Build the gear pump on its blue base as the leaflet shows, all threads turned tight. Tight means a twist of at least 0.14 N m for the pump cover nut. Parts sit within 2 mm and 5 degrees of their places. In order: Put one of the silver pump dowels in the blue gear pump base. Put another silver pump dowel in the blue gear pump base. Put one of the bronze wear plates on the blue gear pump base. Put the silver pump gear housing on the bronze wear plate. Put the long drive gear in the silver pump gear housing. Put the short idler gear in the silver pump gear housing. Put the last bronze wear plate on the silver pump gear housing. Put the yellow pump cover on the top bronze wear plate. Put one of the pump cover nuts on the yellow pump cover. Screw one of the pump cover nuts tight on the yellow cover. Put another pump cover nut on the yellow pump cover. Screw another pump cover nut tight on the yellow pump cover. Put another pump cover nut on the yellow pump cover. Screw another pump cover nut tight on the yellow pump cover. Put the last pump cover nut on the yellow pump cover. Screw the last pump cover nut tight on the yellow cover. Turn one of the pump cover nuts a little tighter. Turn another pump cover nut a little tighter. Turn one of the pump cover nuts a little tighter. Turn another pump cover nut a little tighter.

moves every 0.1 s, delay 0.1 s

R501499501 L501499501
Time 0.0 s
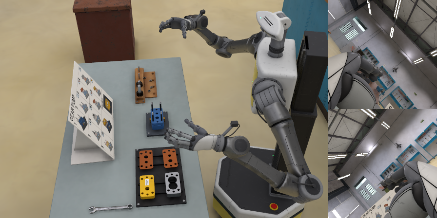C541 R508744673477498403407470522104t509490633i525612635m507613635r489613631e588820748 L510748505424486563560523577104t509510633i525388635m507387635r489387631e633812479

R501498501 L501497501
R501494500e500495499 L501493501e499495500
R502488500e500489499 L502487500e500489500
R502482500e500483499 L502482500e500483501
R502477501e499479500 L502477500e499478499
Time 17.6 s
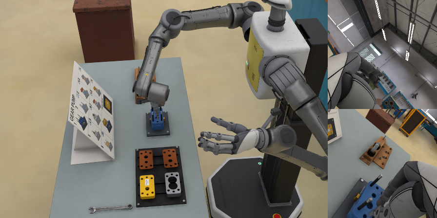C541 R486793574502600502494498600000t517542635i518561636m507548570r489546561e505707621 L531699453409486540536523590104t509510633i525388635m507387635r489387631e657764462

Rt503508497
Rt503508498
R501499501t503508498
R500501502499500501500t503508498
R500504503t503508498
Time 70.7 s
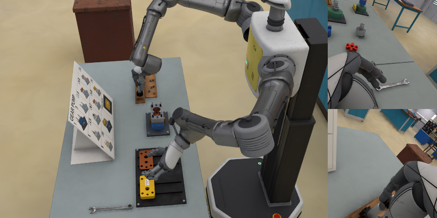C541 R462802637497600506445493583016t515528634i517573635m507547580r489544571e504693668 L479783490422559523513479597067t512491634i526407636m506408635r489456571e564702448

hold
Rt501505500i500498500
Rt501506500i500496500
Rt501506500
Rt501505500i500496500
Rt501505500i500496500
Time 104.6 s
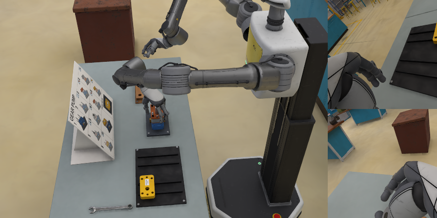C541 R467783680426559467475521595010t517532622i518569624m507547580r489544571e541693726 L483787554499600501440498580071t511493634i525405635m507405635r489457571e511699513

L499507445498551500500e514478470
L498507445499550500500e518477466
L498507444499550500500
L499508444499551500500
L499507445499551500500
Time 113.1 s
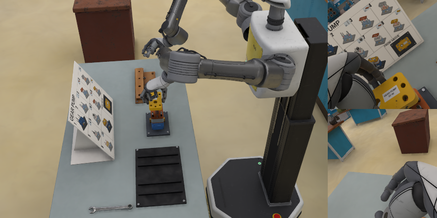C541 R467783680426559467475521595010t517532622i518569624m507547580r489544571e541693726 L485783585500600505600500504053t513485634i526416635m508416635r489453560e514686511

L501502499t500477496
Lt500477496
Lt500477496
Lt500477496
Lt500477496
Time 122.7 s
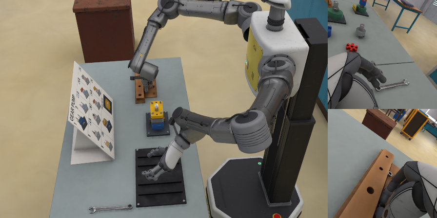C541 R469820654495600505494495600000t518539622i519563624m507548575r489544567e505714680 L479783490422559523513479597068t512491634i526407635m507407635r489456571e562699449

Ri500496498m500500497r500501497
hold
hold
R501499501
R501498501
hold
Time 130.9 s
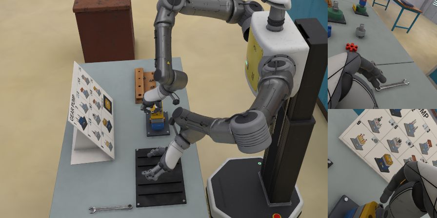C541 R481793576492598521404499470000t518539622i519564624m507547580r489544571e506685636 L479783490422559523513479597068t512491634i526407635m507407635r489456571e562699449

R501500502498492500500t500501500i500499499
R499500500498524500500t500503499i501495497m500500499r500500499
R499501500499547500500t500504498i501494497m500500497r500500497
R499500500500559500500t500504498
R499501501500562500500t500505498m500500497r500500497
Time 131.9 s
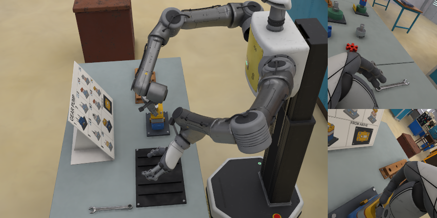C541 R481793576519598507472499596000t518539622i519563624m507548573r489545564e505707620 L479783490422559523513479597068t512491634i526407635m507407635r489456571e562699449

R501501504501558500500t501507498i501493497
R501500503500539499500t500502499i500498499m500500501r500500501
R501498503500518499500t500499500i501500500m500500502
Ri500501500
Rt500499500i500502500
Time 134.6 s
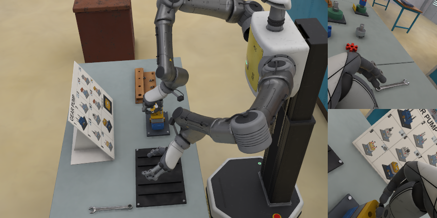C541 R481793576492598520405498468000t518540622i519564624m507547580r489544571e505685639 L479783490422559523513480597068t512491634i526407635m507407635r489456571e562699449

R500500500499523500500t500501500i500499499
R499501500499548500500t500504498i500495497m500500499
R498501500500560500500t500505498i501493497m500500497r500500498
R498501501500562500500i501494498m500500496r500500497
R499501502500562500500r500500497
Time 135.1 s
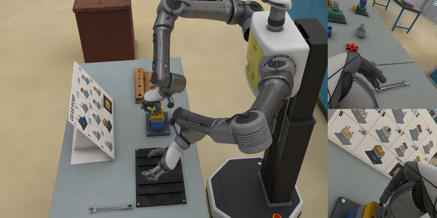C541 R481793576507598520408498540000t518539623i519563623m507547577r489544569e505694627 L479783490422559523513479597068t512491634i526407635m507407635r489456571e562699449

R500501503500562500500t501507497m500500497r500500497
R500501503500562500500t501509497i501494498m500500497r500500497
R501501504500562500500
R501501504500562500500t501510496i501493497m500500497r500501497
R502501504501558500500t501508497i501494498
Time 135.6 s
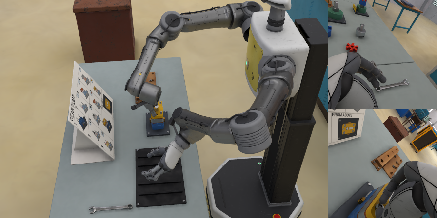C541 R481793576520598503493499600000t518539623i519562623m507547573r489544565e505711621 L479783490422559523513479597068t512491634i526407635m507407635r489456571e562699449

R502500503501539500500t500503499i500498499m500500501r500500501
R502499502500513500500t500500499i500501500
R502498501499480500500t500499500
R502497500500455500500i500502501
R502497499500442500500t500499500i500502500
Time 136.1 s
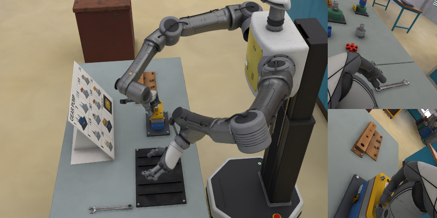C541 R481792576521598502495499600001t517538623i519563623m507547574r489544566e505711621 L479783490422559523513479597068t512491634i526407635m507407635r489456571e562699449

R502497499500439500500t499497500i499504500
R502498500500438500500t499496500i499503500m500500503r500499503e502463507
R502499501500439501500m500500505r500499504
R503499501500440501500t500499499m500499504r500500504
R503500500499439500500t501504499i500499500m500500504r500500503
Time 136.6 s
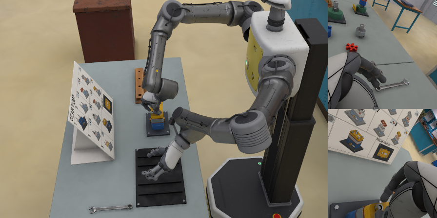C541 R481792576507598520409498541007t517534623i518567624m507547578r489543569e506693626 L479783490422559523513479597068t512491634i526407635m507407635r489456571e562699449

R503501501499439500500t501506499i500495500
R503501502499443500500t501505500m500501501r500500501
R503501502499465500500t501504500i501495500
R502500501499492500500t500501501i500500499
R500500500499524500500t500502499i501496498
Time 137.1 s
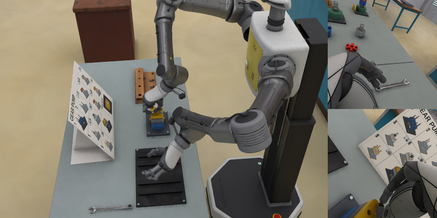C541 R481793576492598520405498468000t518540622i519564624m507547580r489543571e505685639 L479783490422559523513480597068t512491634i526407635m507407635r489456571e562699449

R499500500499548500500t500504498i501494497m500500497r500501497
R499500500500559500500i501494498r500500497
R499501501500562500500t500505498m500500496r500500497
R499501502500562500500t500506498m500500497r500500497
R500501503500562500500i501494498m500500497
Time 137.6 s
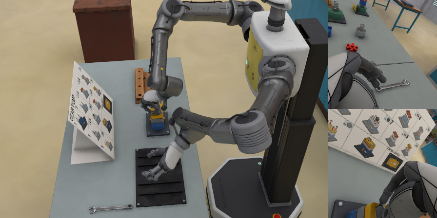C541 R481793576513598516426499567000t518539622i519563623m507547575r489544567e505697624 L479783490422559523513479597068t512491634i526407635m507407635r489456571e562699449

R500501503500562500500t501507498m500500497r500501497
R500501504500562500500
R501501504500562500500t501509497i501492497m500500497r500501497
R502501504500558499500t501507498i501494498
R502500504500539499500t500502499i500498499m500500501r500500501
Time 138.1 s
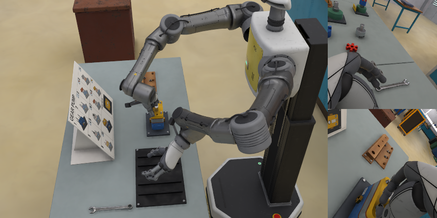C541 R481793576520598498513499599000t518540622i519562624m507547571r489545563e505714621 L479783490422559523513479597068t512491634i526407635m507407635r489456571e562699449

R502499503500517500500t500499500i500501500
R502498502501505500500
Rt500499500i500502500
Rt500499500i500502500
Rt499497500i499503500m500500502r500499502
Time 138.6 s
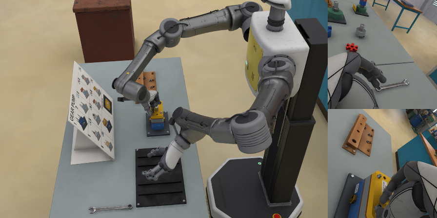C541 R481792576521598496528498596002t518538622i519564624m507547573r489545565e505716621 L479783490422559523513479597068t512491634i526407635m507407635r489456571e562699449

R501500502499496500500m500500504r500499504
R502499501499476500500m500500505r500499505
R502497500500453501500t500499500m500499504
R502496498500441501500t500499500m500500502r500500502
R502497498500438500500m499500502r500500501
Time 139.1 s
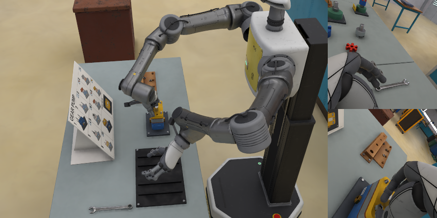C541 R481792576519598509463499593005t517535622i518567624m507546579r489543570e505708621 L479783490422559523513479597068t512491634i526407635m507407635r489456571e562699449

R502498500500439500500
R502499501500439501500e501464514
R503499501499439501500
R504500500499439500500t500502500i500498500
R503500500500439500500t501505500i501495500
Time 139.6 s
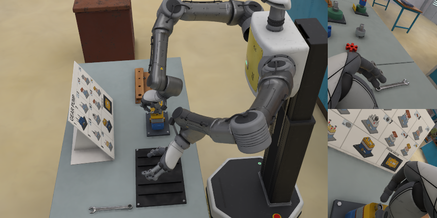C541 R481793576503598521402498520005t517535622i518567624m506546580r489543571e505690630 L479783490422559523513479597068t512491634i526407635m507407635r489456571e562699449

R503501501500443500500
R503501502499464500500t501505500i501495500
R502500502498492500500t501505500i500499500
R500500501499524500500t500501499i500497498
R499501500499547499500t500504498i500494497m500501498r500500499
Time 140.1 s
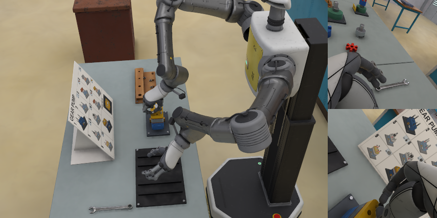C541 R481793576494598520402498479000t518540622i519564624m506547580r489543571e505687637 L479783490422559523513480597068t512491634i526407635m507407635r489456571e562699449

R498501500500559500500m501500497r500500497
R499501501500562500500m501500496
R499501502500563500500t500506498i501494497m500500497r500500497
R500501503500563500500t500507498i501493497m500500497r500500497
R500501503500562500500t500508498i501492497m500500497r500500497
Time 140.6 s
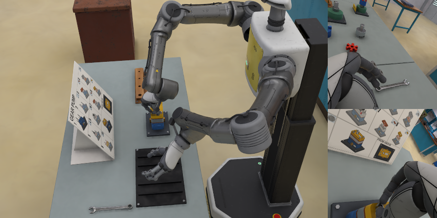C541 R481793576515598515434499575000t518539622i519563624m507547575r489543567e505701623 L479783490422559523513479597068t512491634i526407635m507407635r489456571e562699449

R500501503500562500500t501509497i502492496m500500497r500500497
R501501504500562500500t501510497i502491496m500500497r500501497
R501501504501558500500t500508497i501493496
R501500503501539500500t500503499i500498499m500500501r500500501
R502499502500514500500t500499500i499500500r500499502e501503496
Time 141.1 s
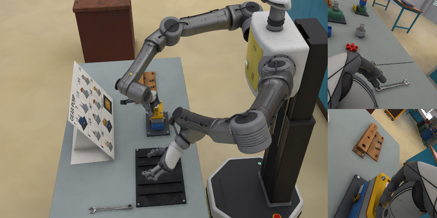C541 R481793576521598497523498597000t518539622i519563624m507547571r489544563e505716621 L479783490422559523513480597068t512491634i526407635m507407635r489456571e562699449

R502498501500481500500i500501500
R502497500500455500500t500499500i500502500
R503497499500442500500t500499500i500502500e504467495
R502497500500439500500t499497500i499503500m500500502r500500502
R502498500500439500500m500501504r500500504e501468510
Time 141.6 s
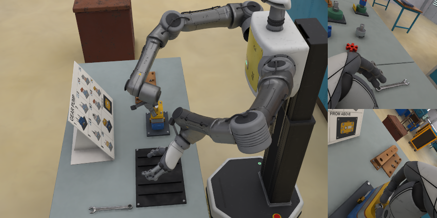C541 R481792576517598513443499582004t517536622i518566624m507547574r489543566e506702620 L479783490422559523513479597068t512491634i526407635m507407635r489456571e562699449

R502499500500439500500r500500505 L501499502500500500500
R503499500499439501500t500499500i500501500m500500502r500500504
R503499500499440501500t500502500i500498500m500499504r500500503
R504501501499440500500t501505500i501495500 L501498501
R503502502499443500500i501495500
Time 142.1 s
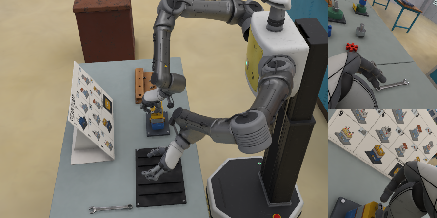C541 R481793576496598521401499488001t518538622i519564624m507546580r489543571e506687632 L479783490422559523513479597068t512491634i526407635m507407635r489456571e562699449

R503501502499464500500t501505500i501494500
R501499502499492500500t500501500i500498499
R499500500499524500500t500504499i501494497m500501499r500500499
R499501500499548500500t500504498i501494496m500500497r500500497
R499501500500559500500m500500497
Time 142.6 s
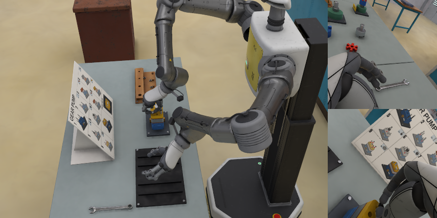C541 R481793576498598520400498498000t518539623i519563624m507547579r489543570e506688633 L479783490422559523513479597068t512491634i526407635m507407635r489456571e562699449

R499501501500562500500t500505498m500500497r500500497
R499501502500562500500t501506498i501494498m500500497r500500497 L500499502
R499501503500562500500t501507498i501493497m500500497r500500497
R500501503500562500500t501508497m500500497r500501497
R501501504500562500500
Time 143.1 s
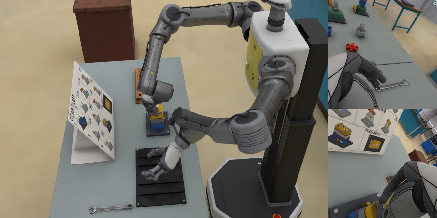C541 R481793576518598509461499592000t518539622i519563624m507547573r489544565e506703621 L479783490422559523513479597068t512491634i526407635m507407635r489456571e562699449

R501501504500562500500t501510497i501492496m500500497r500501498
R502500504500558500500t501508497i501493497
R502499503500539500500t500503499i500498499m500500501r500499500
R502498503500517499500t500499500i500501500r500499501
R502498502500505500500
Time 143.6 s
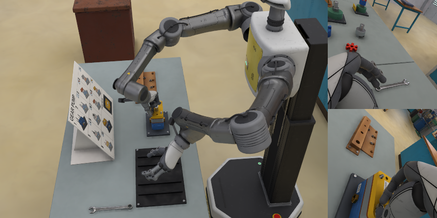C541 R481793576520598496526499596000t518538622i519562623m507547573r489544564e505715622 L479783490422559523513479597068t512491634i526407635m507407635r489456571e562699449

R502498501500502500500t500499500i500502501
Rt500499500i500502500
Rt500497500i500504500
Ri499504500
R501499502500494500500
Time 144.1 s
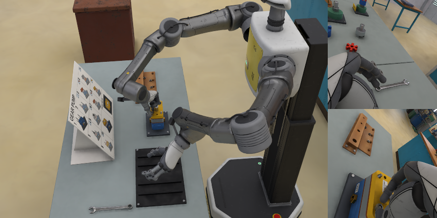C541 R481793576520598496528499596005t517535622i519567624m507547573r489544565e505716622 L479783490422559523513479597068t512491634i526407635m507407635r489456571e562699449

R501499501500473500500
R502498499500452500500i500499500m500500501r500500501
R503497499500441501500i500499500m500500504r500500504
R502497499500439501500m499500505r500500505
R502498500500438500500m499500502r500500504
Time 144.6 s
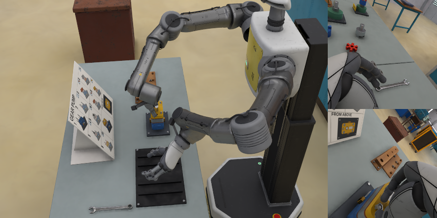C541 R481792576517598511452499587006t517535622i518567624m507547577r489543568e505703621 L479783490422559523513479597068t512491634i526407635m507407635r489456571e562699449

R502499501500438500500m500500502r500500503
R503499501500439500500m500500502
R503500501499439500500t500502500i500498500m500500503e499471526
R503501501499439500500t501505500i501495500
R504501501499445500500t501505500
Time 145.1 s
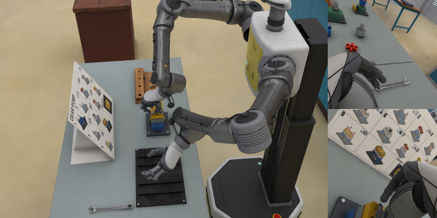C541 R481793576498598522400499496003t517537622i518565624m507546580r489543571e506687633 L479783490422559523513479597068t512491634i526407635m507407635r489456571e562699449

R503501502499467500500t501505500i501495500
R501500502499495500500t501505500i500500499
R499500500499526500500t500501500i500498499
R499501500499549500500t500504498i500494497m500500499r500500499
R498501501499560500500t501505498m500500497r500500497
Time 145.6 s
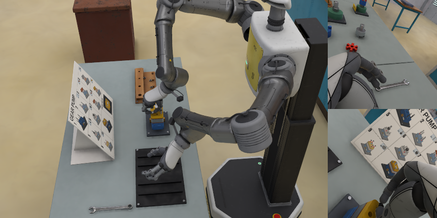C541 R481793576501598521401498511000t518539623i519563623m507547579r489543571e505688633 L479783490422559523513479597068t512491634i526407635m507407635r489456571e562699449

R499501502500562500500t501506497m500500497
R500501503500563500500t501507497m500500497r500500497
R500501503500562500500m500500497r500501497
R500501503500562500500t501508497i501496499m500500497
R501501503501562500500
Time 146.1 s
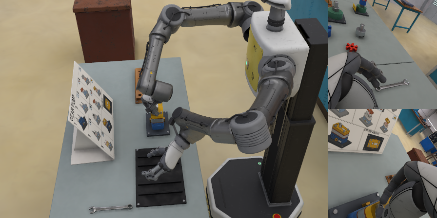C541 R481793576517598510454499589000t518539623i519562623m507547575r489544566e505704621 L479783490422559523513479597068t512491634i526407635m507407635r489456571e562699449

R501502503500562500500t501509497i501495499m500501498r500501498
R501501503500557500500t500506498i500496499
R501500504500536499500t500501499i500498499m500500501r500499500
R502499503500510499500t500499500i500500499r500499501
R502498501500478500500t500499500
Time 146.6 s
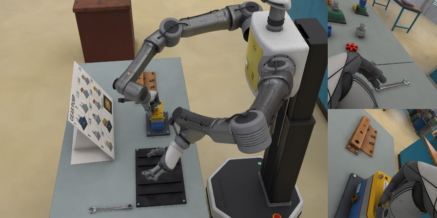C541 R481793576521598496524499597000t518538622i519562623m507547574r489544565e505716621 L479783490422559523513479597068t512491634i526407635m507407635r489456571e562699449

R502497500500453500500t500499500i500502500r500500501
R502497499500441500500t500499500i500502500
R502498499500439501500t499496500i499504501m500500502r500500503
R502498500500439501500r500500504
R502498500500439500500t500498500m500500502r500499504e501465513
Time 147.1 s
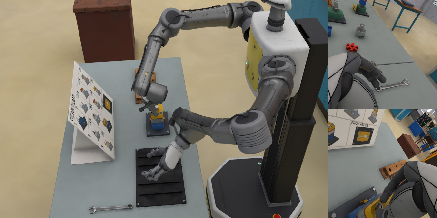C541 R481793576514598515433498574006t517535623i518566624m507547576r489544568e505700623 L479783490422559523513479597068t512491634i526407635m507407635r489456571e562699449

R503499500500439500500m500500502
R504500500499439500500t500503500i500498500m500500504r500500502
R504501501499440500500t501505500i501495500
R503501502499445500500t501506500
R502501503499467500500t501506500i501495500
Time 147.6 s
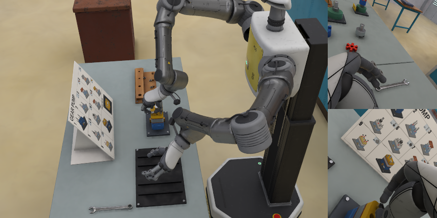C541 R481793576493598521403498476000t518539623i519563624m507547580r489544571e505686637 L479783490422559523513479597068t512491634i526407635m507407635r489456571e562699449

R501500502499495500500t501506500i499500500
R500501500499527499500t500503499i500496498m500500499r500500499
R499501499499550499500t500504498i501494497m500500497r500500497
R498501500499560500500
R499501501500562500500t500506498i501493498m500500497r500500497
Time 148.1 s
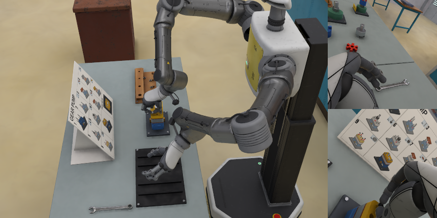C541 R481793576505598520405499531000t518540623i519563624m507547577r489544569e505691630 L479783490422559523513479597068t512491634i526407635m507407635r489456571e562699449

R499502502501563500500m500500497r500500497
R500502503501563500500
R500502503500562500500
R500502504500562500500
R501502504500562500500
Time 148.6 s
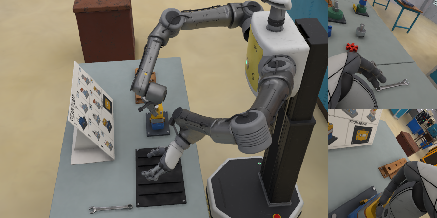C541 R481793576520598506473499596000t518539623i519562624m507547575r489544566e505708621 L479783490422559523513479597068t512491634i526407635m507407635r489456571e562699449

R502502504501557500500t501505499i501496498m500500499
R502501503501537499500t500501500i500499500m500500499
R502500502500516499500t500499500i500501500m500500501
R502499502m500500501
R502499502500502500500t500499500i500502500
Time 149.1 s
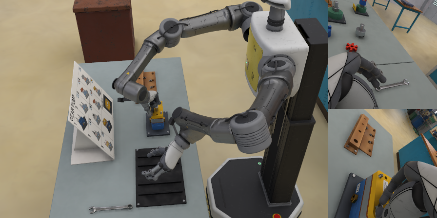C541 R481793576521598496527499596000t518539623i519563624m507547575r489544566e505716622 L479783490422559523513479597068t512491634i526407635m507407635r489456571e562699449

Rt500498500
Rt499496500i499504500
Rt499496500i499506500
R502499501500491500500i499506500
R502498500500468500500
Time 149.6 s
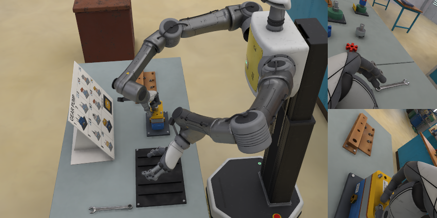C541 R481793576521598496524498597007t517535623i518569624m507547575r489544566e505716621 L479783490422559523513479597068t512491634i526407635m507407635r489456571e562699449

R502497499500448501500i500501500
R502497499500440501500i500498500m500500502r500500502
R502498500500439500500m500500503r500500504
R502498500500439500500i500498499m499500504
R502498500500438500500i500498499r500500503
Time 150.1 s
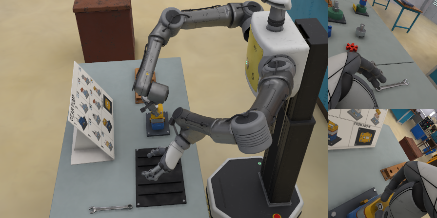C541 R481793576514598516430498571007t517534623i518568624m507547578r489544569e505700623 L479783490422559523513479597068t512491634i526407635m507407635r489456571e562699449

R503499500499439500500
R503500501499439500500t501504500i501497500m500500501e498473529
R503501501499439500500t501506500i501495500
R504502502499449500500t501506500
R503501502499472500500t501506500i500495500
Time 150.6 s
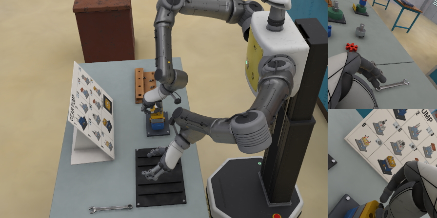C541 R481793576492598520405499469000t518540623i519564624m507546580r489544571e505687638 L479783490422559523513479597068t512491634i526407635m507407635r489456571e562699449

R501500501499501500500t501503500i500499500
R499500500499532500500t500504498i500496498
R498501500499552500500t501505497i501494497m500501498r500500498
R498501501499561500500m500500497r500500497
R499501502500563500500i501495498m500500496r500500497
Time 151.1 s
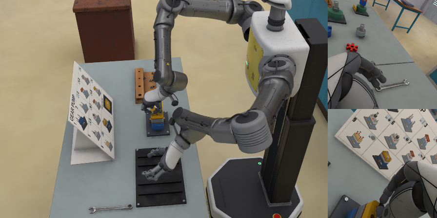C541 R481793576506598519407499536000t518540622i519563624m507547577r489544569e505693630 L479783489422559523513479597068t512491634i526407635m507407635r489456571e562699449

R499501502500562500500t501507498i501495498m500500497r500500497
R499501503501562500500t501508498i501494498m500500497r500500497
R500501503501562500500t501509497i501493497m500500497r500500497
R500501504500562500500
R501501504500562500500t501510496i501492496m500500497r500501498
